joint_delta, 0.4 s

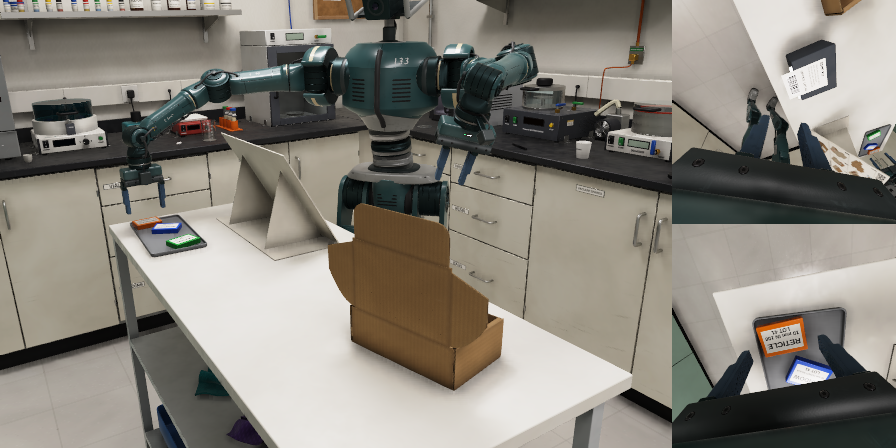R joints 87 67 -121 48 -67 65 -79, 426 -639 64, -1 -1 -100, -82 57 0, 91. L joints 102 34 -111 48 -55 92 -151, 579 286 250, -15 -30 -94, 32 -92 24, 40. Torso joints 486. Base. Camera 1786 485 555, -89 -34 -32, -35 94 -3

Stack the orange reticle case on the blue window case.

R417458520428551467460500 B500500500
